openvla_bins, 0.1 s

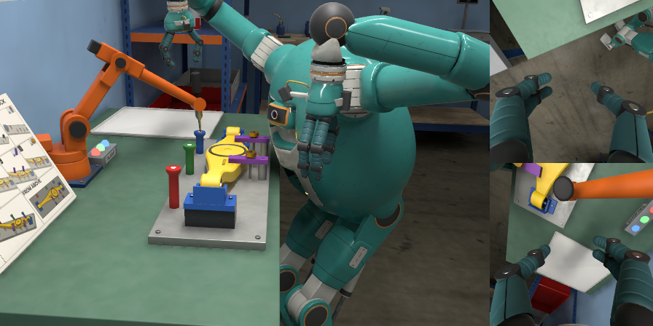R -189 -316 1520, 4 89 46, -89 24 -38, 65, tips 0 -41 146, 12 41 146, -12 41 146. L 132 0 876, -3 93 35, 47 -30 83, 59, tips 0 39 145, 12 -38 147, -12 -38 147. Base. Camera 1330, 3 -94 -34

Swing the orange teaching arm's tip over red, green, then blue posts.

126 127 132 128 128 128 130 128 128 128 128 128 128 128 128 128 128 128 128 128 128 128 122 128 128 128 128 128 128 128 128 128 128 128 128
